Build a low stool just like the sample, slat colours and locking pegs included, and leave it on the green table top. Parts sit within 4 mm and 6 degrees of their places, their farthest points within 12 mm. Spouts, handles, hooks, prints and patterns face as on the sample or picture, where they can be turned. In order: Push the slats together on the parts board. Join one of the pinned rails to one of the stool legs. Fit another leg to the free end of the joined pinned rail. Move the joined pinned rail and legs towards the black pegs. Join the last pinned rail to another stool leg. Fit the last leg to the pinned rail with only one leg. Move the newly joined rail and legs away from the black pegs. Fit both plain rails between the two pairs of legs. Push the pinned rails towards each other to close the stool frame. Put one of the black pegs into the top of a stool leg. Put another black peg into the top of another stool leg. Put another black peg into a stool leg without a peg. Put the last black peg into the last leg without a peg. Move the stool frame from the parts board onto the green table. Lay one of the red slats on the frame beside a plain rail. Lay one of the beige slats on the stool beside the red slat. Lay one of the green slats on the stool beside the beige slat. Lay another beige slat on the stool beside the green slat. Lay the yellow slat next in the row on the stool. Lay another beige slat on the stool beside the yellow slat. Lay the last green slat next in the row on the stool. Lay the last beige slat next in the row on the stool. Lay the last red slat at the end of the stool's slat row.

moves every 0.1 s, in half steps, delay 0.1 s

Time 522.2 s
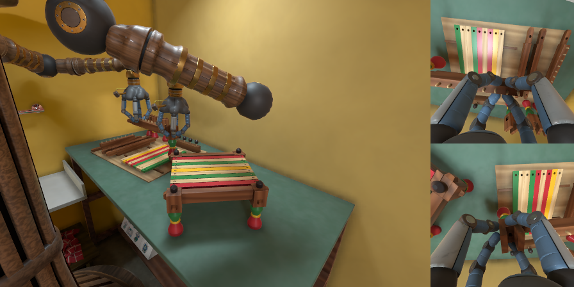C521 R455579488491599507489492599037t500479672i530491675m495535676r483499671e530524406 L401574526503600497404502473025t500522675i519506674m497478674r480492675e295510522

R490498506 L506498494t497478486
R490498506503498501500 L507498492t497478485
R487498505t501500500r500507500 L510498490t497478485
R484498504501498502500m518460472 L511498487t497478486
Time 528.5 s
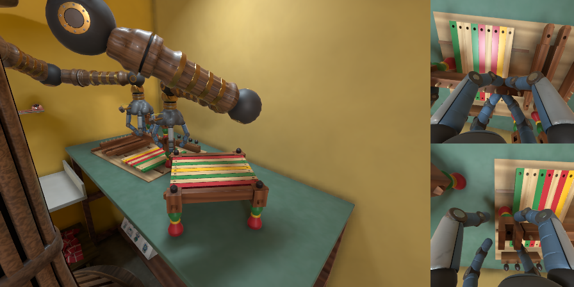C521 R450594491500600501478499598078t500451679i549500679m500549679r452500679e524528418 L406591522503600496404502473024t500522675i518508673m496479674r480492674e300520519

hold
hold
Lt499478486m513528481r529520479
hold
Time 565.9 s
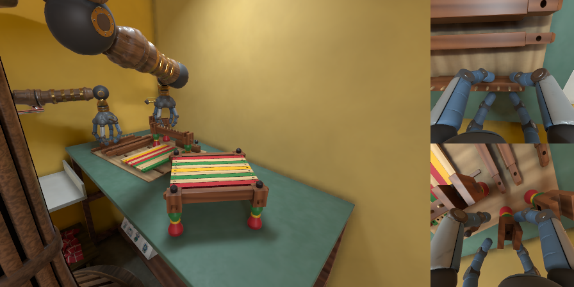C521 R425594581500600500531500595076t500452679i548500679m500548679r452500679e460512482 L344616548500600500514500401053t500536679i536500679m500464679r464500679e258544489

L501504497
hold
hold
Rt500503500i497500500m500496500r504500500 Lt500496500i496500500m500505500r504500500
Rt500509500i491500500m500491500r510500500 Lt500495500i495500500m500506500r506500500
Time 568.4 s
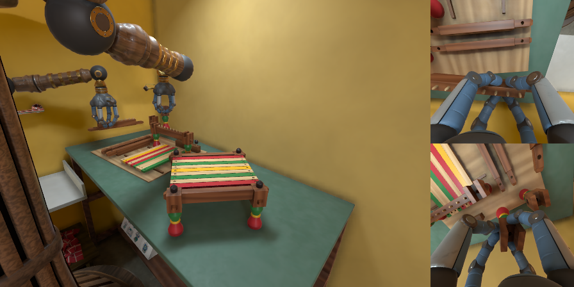C521 R425569580500600500531500595031t500481671i534492676m494531676r486495669e466502483 L348584547500600500505500400024t500523676i520506675m495480675r480493675e257529498

R513418470500494500500i461513475m518465477r504511498 L570438470500552500500e542458550
R519420453500492500500i461514475m519464476e546472488 L590456464500568500500t499476484i470477478m513532477r531526477e558462555
R532436430498490501500t500503498r503511499e568486474 L604476460500578500500e570470552
R539454410498486501500i461515475e581502460 L609492457500582500500t499476484i470476477m514532477e580476549
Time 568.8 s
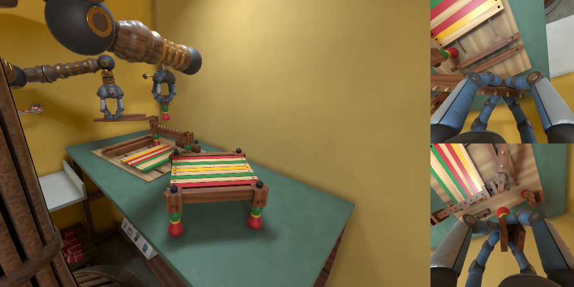C521 R429553570500600501526499597031t500481671i534492676m495532676r486496670e479497478 L366574539500600500456500410024t500523676i520506675m495479676r480493675e268520509

R545476395498484501500i462515475m519464475r502511499e592506447 L612500454499584498500e584480545
R548496384498482501500t500502499i462516475r501511500e597498437 L610500455499582498500t499476485i470475477e587480541
R549504379497482499500i461516475m520463475e595502429 L601500460499576498500t499476485m515533476e587482534
R549506379496482500500i461517475r500510501e591486424 L590500464501568497500e579484527
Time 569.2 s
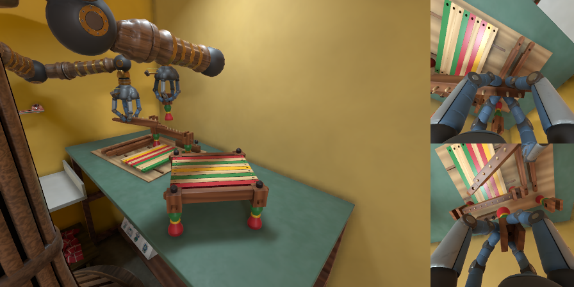C521 R439551546501600502513498599032t500481671i534492676m495532676r486496670e502498463 L390575530499600500412499453024t500523676i520505675m495479676r480493675e288515519

R547508380497482502500t500501499i461517474e586486420 L565500473501550497500t499476485m516533476
R548506377497482502500i461518474e575506417 L537498484499530498500t499476485
R546506378497482502500t500501500e568516412 L514498492499514498500t499476485r530527477
R546506381496482500500i461519474r499511501e567494407 Lt498476485m517533476
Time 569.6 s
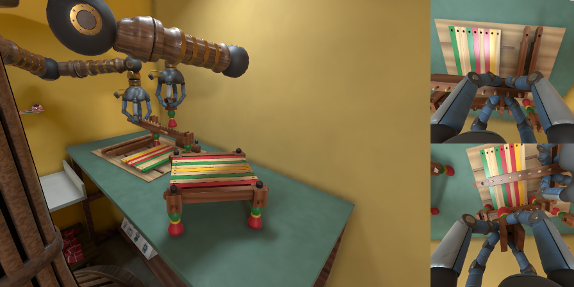C521 R450552519500600502499498600033t500480671i534492676m495532676r485496671e521498443 L401575526499600500402499479024t500523676i520505675m495479676r480493675e297513521

R546508381496480500500t500501500i461519473m519463474e564472405 Lt498476485
R547508380496480500500e556486400 Lt498476485m518533476
R547516382497482502500i461520473e548508393 L499496498t498476485
R543532392498484501500r503507498e539522393 Lt498476485
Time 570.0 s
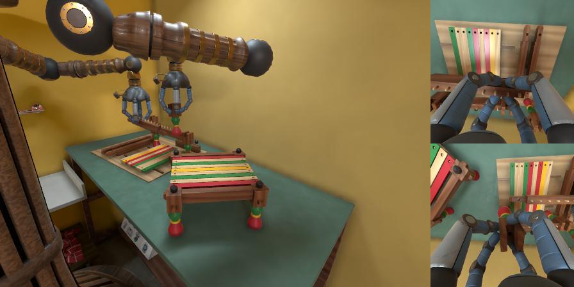C521 R461555493500600501484499599033t500480672i534492676m495532676r482499673e534495419 L401575526500600500402500479024t500523676i520506675m496479676r480493675e297513521

R530568419497488499500e521542419 Lt498476485m519533476r530527478
R511596455497492499500m518462474e504556454 Lt498476485
R485590494t501500500e489552501 Lt498476485
R465564519e481540536 Lt498476485m520533475
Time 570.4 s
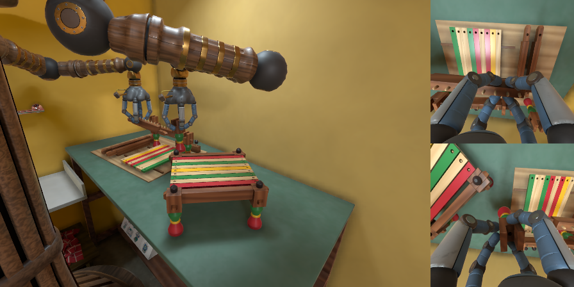C521 R464573482500600501478499597033t500480672i534492676m495532676r482499672e536505407 L401575526499600500402499479024t500523676i520506675m496479676r480493675e297513521

R459534525e481524547 Lt498476485
R464508518r503506498e484510541 Lt498476485
R482498508e492500523 Lt498476485
Re497502506 Lt498476484m521533475
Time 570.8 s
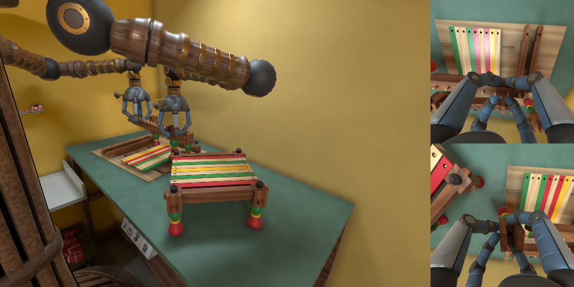C521 R457578487500600500478500597033t500480672i534492676m495532676r482499672e533508415 L401575526500600500402500479024t500523676i520506675m496479676r480493675e297513521

R498498497501500502500 Lt498476484
Lt498476484r529527478
Ri461521473r503506499 Lt498476484m522534474
Lt497476484
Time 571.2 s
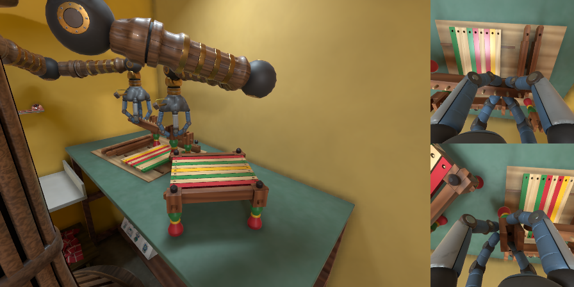C521 R457578486500600500478500597033t500480672i534492676m495532676r482499672e533509415 L401575526499600500402499479024t500523676i520506675m496479676r480493675e297513521

R496496500 L496498500t497476484
Lt497476484
Lt497476484
R497498499 L496498497t497476484
Rt501500500m518462473 Lt497476484
Rt501500500 Lt497476484
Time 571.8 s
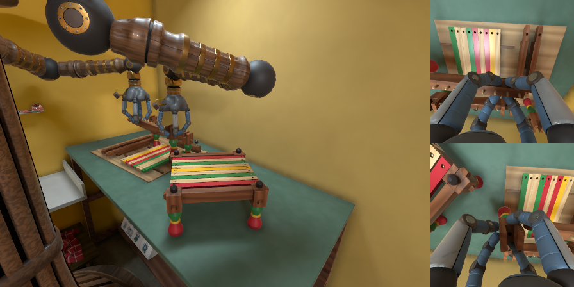C521 R457578487500600500478500597033t500479672i534492676m495532676r482499673e533509415 L400575526500600500402499479024t500523676i520506675m496479676r480493675e297513521

R496498497500502500500t501500500r502505499 L497498499499500498500t497476484
R495500498502506503500t501500500 L499500498498498497500t497476484
R496500500503508505500t501500500 L498500497497494495500t497476484
R496502500504510507500t501500500 L496500497497494495500t497476484
R494502501504508507500t501500500 L498500497498494497500t497476484
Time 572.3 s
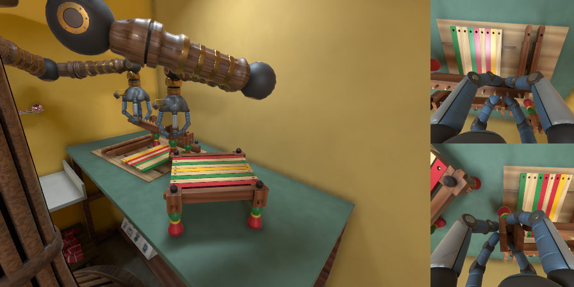C521 R456578487497600502482498598034t500479672i534492676m495532676r482499673e533511413 L400576526502600498403501476024t500523676i520506675m496479676r480493675e295515520

R490500503505504504500t501501500 L503500494t497476484
R491498505t501501500r502505499 L505500493499498498500t497476484
R491498505501500502500t501501500 L505500493t497475484m523534474
R490498506t501501500 L505498493t497475484
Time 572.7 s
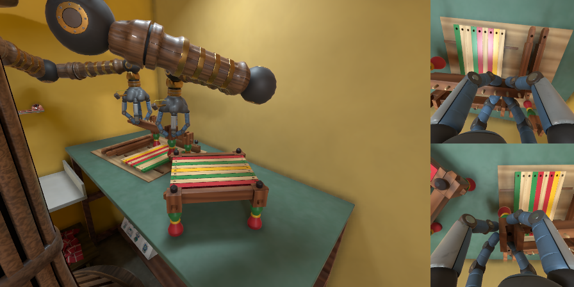C521 R455579488494600504485495599034t500479672i534492676m494532676r482499673e532513412 L401576525503600498404502473024t500523676i520506675m496479676r480493675e296516520

R489498504501498502500 L505496493t497475484
R487498505 L508496489t497475484
R483496507t501501499i462521474 L513498486t497475484
R482496508t501501499 L515498485t497475484
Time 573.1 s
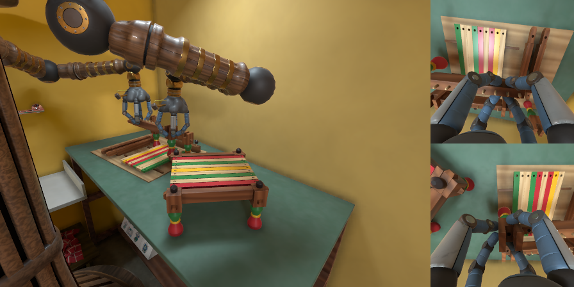C521 R454579489494600504485496599033t500478673i533492676m493531675r481497673e532513413 L402576525502600498404502473024t500523676i520506675m496479676r480493675e297516520

R499498498501500502500t500512492i466508481m508468482r522503484 L495498498499500498500t500477486i469494478m504533476r532507477
R503498494
R502496495t500510494i465508480m507467481r520503486
Ri464508479m507466479r514506490 Li472492480r531510478
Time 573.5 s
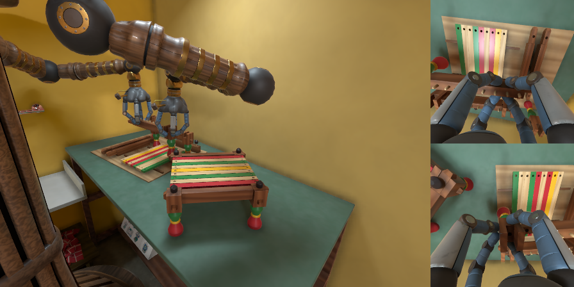C521 R454579489493600504485495599031t500481671i534492676m493531675r486495669e532514413 L402576525503600498404502473023t500522676i518508674m495479676r480491675e297516520

R501498497t500508495m508465479r512506492
hold
R499498498502498499500i464509479 L496498500499502498500i473490480m506534476
R497498499503496501500r512507493 L497500499498504497500
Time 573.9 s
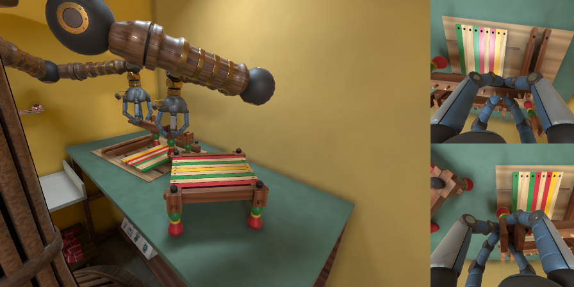C521 R454579489493600505484494599031t500481671i533492676m492531675r486495669e532514412 L402576525503600498404503473023t500522676i518508674m495479676r481491674e296516520

R497500499502494503500m509465479 L499500498500504496500
R496500500502492503500m510465479r512508493
R497498502501492502500 L500496496i473489481r531512478
R495498503501492502500t500508496r511509493 L502496495
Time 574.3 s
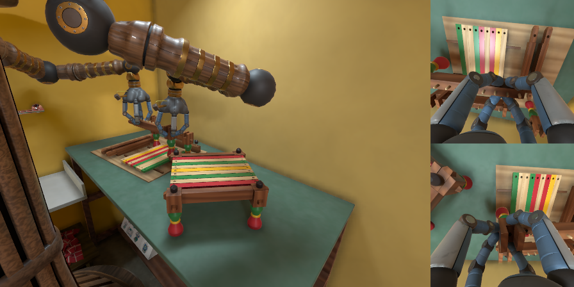C521 R454579490490599505479493598031t500481671i533492676m491531675r486495669e532515411 L402576525505600498404504474023t500522676i517508674m495480676r480491674e295517520

R495498503501492502500m511466479 L504498495
R495498503501494502500i464509478m512466478r511510493
R493496504501492502500r511511493 L503498494i473487481m507533476r531512478
R491496505501492502500 L504498491
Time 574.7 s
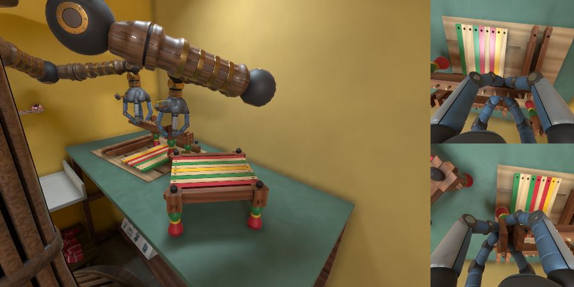C521 R454579490489599505474493596031t500480671i533492676m491530675r485494669e532514411 L403577525504600498404504474023t500522676i517508674m494480675r480492675e296517520

R491496505503492501500i464508478m513465478r510511494
R491496505503492501500i464508477r510512494 L507498492i474486482m508533476r532513478
R490496506501492502500 L509498491
R488498507502494503500t500508495i463509477m513465477 L508498489
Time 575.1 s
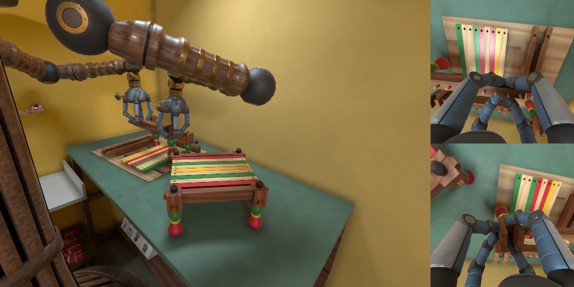C521 R454579491490599504468493595031t500480671i533491676m491530675r485494669e532514412 L403577525504600498404503474023t500522676i517509673m494480675r480492675e296517520

R486498508502494503500r509513495 L509498488
R483496507 L513498486t499477485i475484482m509532476
R480494509t500511494i467510481m509469482r516507489 L516498484t500477486i473491480m507532477r532508478
R476496511 L517498481
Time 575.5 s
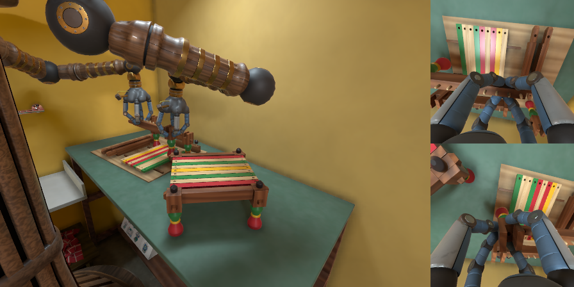C521 R453580491489599504466493594030t500478672i533490676m490528674r485492669e532514413 L404576524504600498404503474021t500522676i514511672m492482674r480492675e297517520

R475496512 L519498480
R476496511 L520498482
R478496510 L518498483
R478496510 L515498482
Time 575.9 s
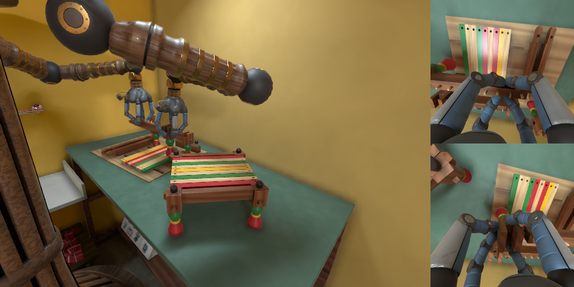C521 R451580493489599504466493594029t500478672i532492676m487527674r485490669e531514415 L406576523504600498404503474021t500522676i514511672m492482674r480492675e299517520

R479496512 L515498482
R481496511 L515498482
R478496510 L517498481
R478494510 L519498480
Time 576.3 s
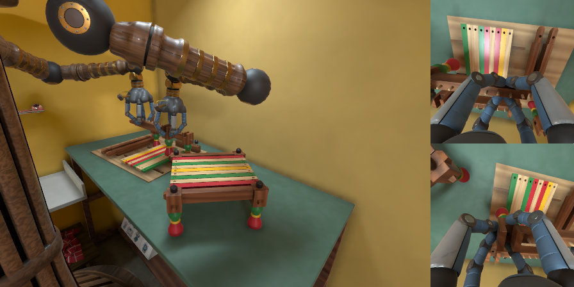C521 R449580494489599503466493594029t500477673i532491676m486525673r484489669e530515417 L407576522504600498404503473020t500523676i513512671m490483674r479493675e301517520

R499496498500500500500 L497498499499500498500
R500496496503500501500 L495500498499502498500i478487483m510528479
R496496497i466507480r517509489
Rt500510494m514471482
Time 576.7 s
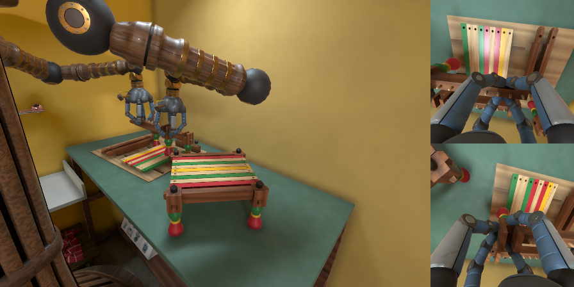C521 R450580493489599504466493594027t500479672i532493676m486526674r485491669e530515417 L407576522504600498404503473020t500522676i513512671m490483674r480492675e300518520

R497496502501500502500
hold
L500498496499504498500
R497504499i466507479 L499508494496504497500
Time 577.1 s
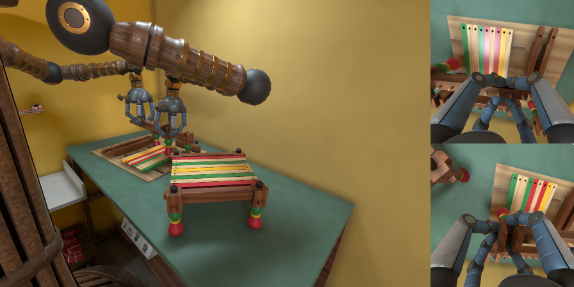C521 R450580494489599504466493594027t500479672i532493676m486526674r485491669e530515417 L407576522504600498404504473020t500522676i513512671m490483674r480492675e300518520

R496514497 L499520494
R496524497500502500500r516508489 L501528493499502498500
R496532497 L501534493
R496534497500502500500 L501538493501500497500
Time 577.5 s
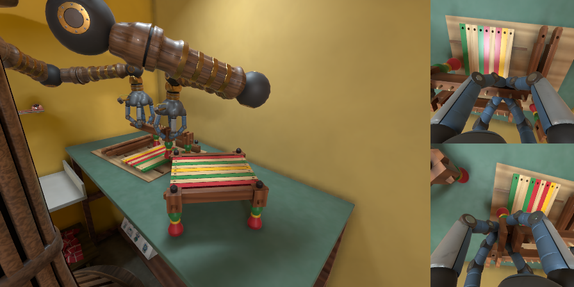C521 R450585493489599503466493594027t500479672i532493676m486526674r485491669e530518415 L407583522505600497404504473020t500522676i513512671m490483674r480492675e299522519

R498534497499502498500 L501538493
R498532497499502498500t500509494 L500536491
R496532497499502498500i465507479r516507489 L499536494499502498500e502514495
R496534497t500510493i466507480m513473483r516509490 L502530495
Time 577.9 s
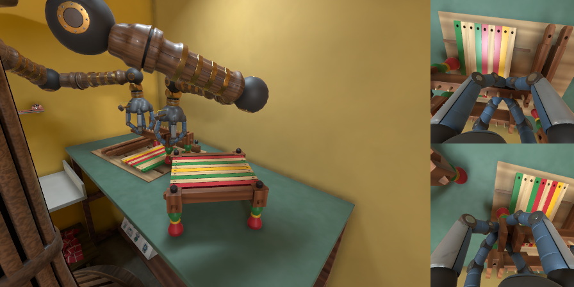C521 R450590492490599503467494594026t500480670i533493676m486525673r485491667e529520415 L407590521506600498404506472020t500522676i512512671m490483674r480491675e298526517

R496540500t500509495r515509492 L503526496
R497514504r515509491
hold
R495500498t500510494m514474484
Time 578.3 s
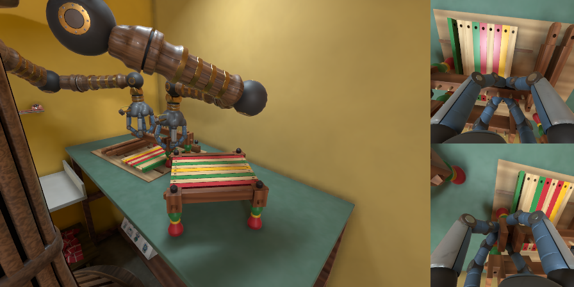C521 R450595492490599502467495594026t500480671i533492676m486525673r485491668e528523415 L407594521506600497404505473020t500522676i513512671m490482674r480491675e298527516

Lt500479487m509530478r532509478
Rt500508495i472504485m508477487r513504492
Rt500503498i489502495m504491496r505503497
Rt500499500i500501500m500501500r499500500
Rt500499500i501501500
R496502500t500499500i501501500m501502500r498501500
Rt500498500i501501500m501502500r498502500
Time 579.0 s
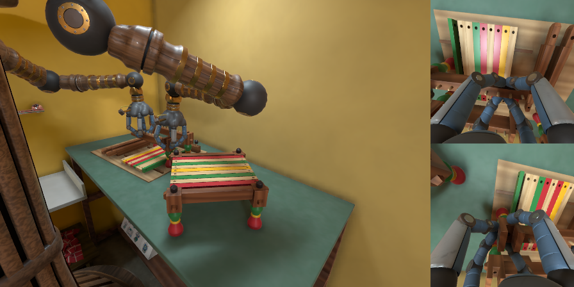C521 R450596492490599502467495594030t500477671i536491676m485527673r484489668e528523415 L407594521507600497404506473020t500522676i513512671m490482674r480491675e298527516

Rt500494501i505502500m503507501r491503502
Rt500480505i514505501m508518504r474504508
Rt500474507i518506502m511519505r466505510
Rt500482505i510506502m509514504r470510508
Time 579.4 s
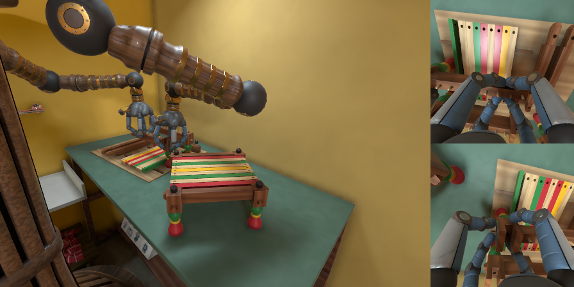C521 R450596493490599502468495594064t500458676i547496677m493542677r462493675e528523415 L407594521507600497404506473020t500522676i513512671m491482674r480491675e298527516

Rt500493502i502503501m506506502r488507503
Ri497502501m503502501r500504501
hold
Rm501501500
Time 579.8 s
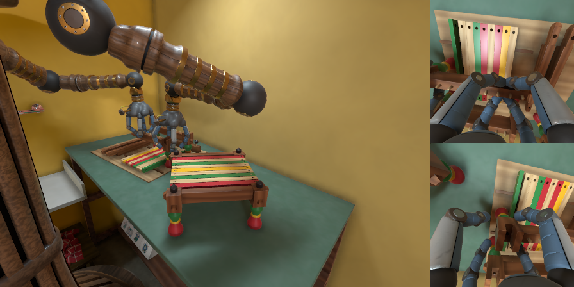C521 R450596492490599502468495594077t500451678i549500679m499548679r451499679e528523415 L407594521507600497404506473020t500522676i513512671m491482674r480491675e298527516

hold
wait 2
R498494497499506494500
R500490496499512489500
R500488496498512488500e495484528
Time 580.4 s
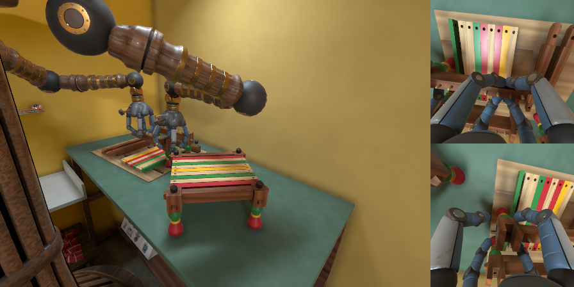C521 R450595492493600502471496595078t500451678i548500679m500548679r452499679e527522417 L407594521507600497404506473020t500522676i513512671m491482674r480491675e298527516

R500490496496512489500e492482532 Lm508531477r532510478
R498494497498508492500e494492522
hold
hold
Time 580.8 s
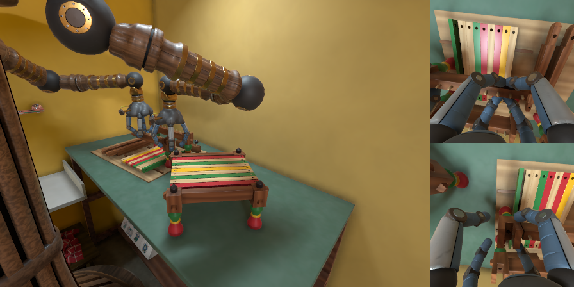C521 R450594492500600501477499597078t500451678i549500679m500548679r452499679e527520420 L407594521507600497404506473020t500522676i513512671m491482674r480491675e298527516

hold
hold
hold
R497496495
R497496490
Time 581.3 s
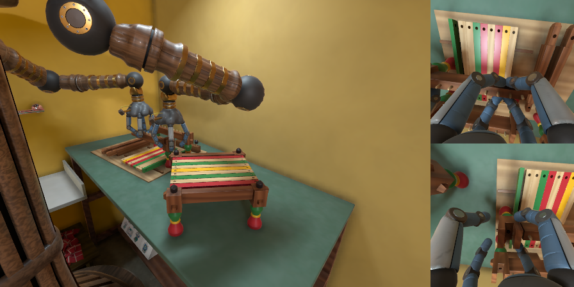C521 R450594491500600501477499597078t500451678i549500679m500548679r452499679e527520420 L407594521507600497404506473020t500522676i513512671m491482674r480491675e298527516

hold
R497498495
hold
hold
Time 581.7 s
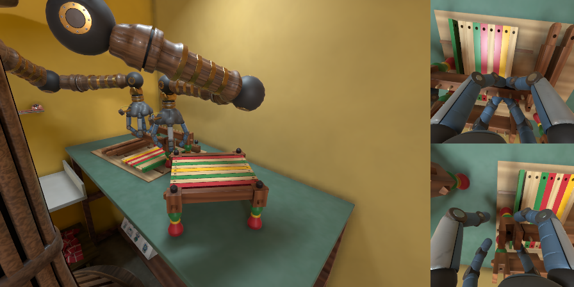C521 R450593490500600501477499597078t500451678i549500679m500548679r452499679e527520420 L407594521507600497404506473020t500522676i513512671m491482674r480491675e298527516

hold
hold
R499498498
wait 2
Rt500502500i497500499m500498500r502501500
Rt500507500i491500499m500492500r508501500 Lt501480488i477488483m507531477r532511479
Rt500511500i488500500m500489500r512500500
Rt500511500i489500500m500489500r512500500
Rt500511500i502500500m501502500r512500500
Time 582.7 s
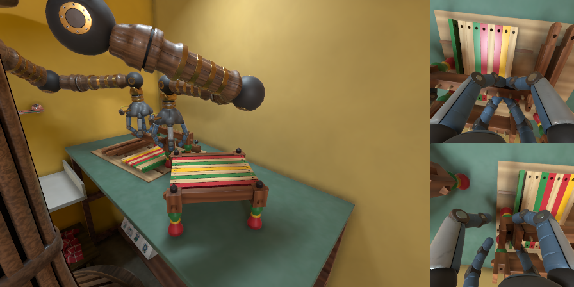C521 R450593490500600501477499597063t500460678i541499679m499543679r460500679e527520420 L407594521507600497404506473020t500522676i513512671m491483674r480491675e298527516

Rt500500499i494501498m501494498r503500499
Rt500507496i481501492m501481492r513500493
Rt500516491i466501484m501466484r525500485
Rt500523487i458502476m502458476r533500479
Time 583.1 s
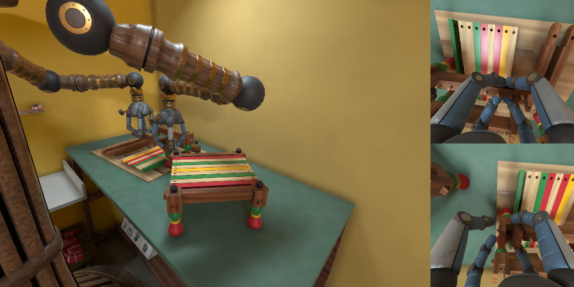C521 R450593490500600501477499597051t500469676i538497678m497539678r473500675e527520420 L407594520507600497404506473020t500522676i513512671m491482674r480491675e298527516

R501498497499502498500t500515491m504462479r526501484 L496498500
Rt500509495m508468482r519504488
Rt500506497i462508478m512472484r514506491
hold
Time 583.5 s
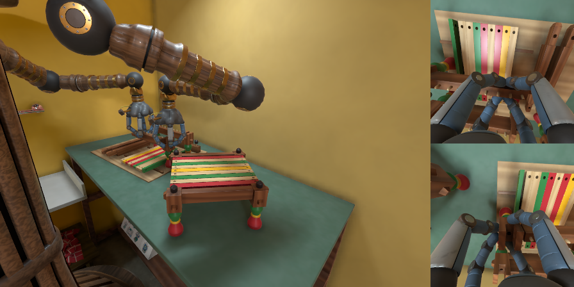C521 R450594490500600500478500598030t500480670i535493677m491529674r483495670e527520420 L407594521507600497404506473020t500522676i513512671m491483674r480491675e298527516

Rm514472484r514507492
Ri462508477
Rm515471484r513507492
Rm515471483
Ri461508476m516471482
Rm516470482 Lt501480487m506531476
Rm517470482r512508492
R498498497500498500500t500505497i460509476
Ri460509475m518470482
Rr512508493
R499496498i459508474m519469481r511508493 L497500499t501485491i482495487m504525483r524505485
Lt500495497i494497496m502509495r509503496
Rm520469481 Lt500501500i501500500m500499500r499500500
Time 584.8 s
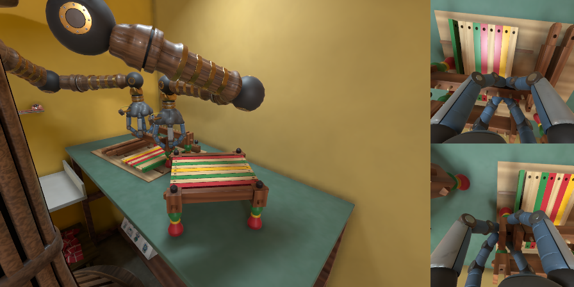C521 R450594490500600500478500598030t500480670i535493677m491530674r484495670e527520420 L407594521507600497404506473020t500522676i513512671m491482674r480491675e298527516

Rm520469480r510509494 Lt500501500i501499500m500499500
Ri458509473m521469480 L498496497t500501500i502499500m500499500r499501500
Rt500504497 L499484498t500502499m500499499r499501499
Rr509509494 L499468498t500506500i509497501m502493500r494502500
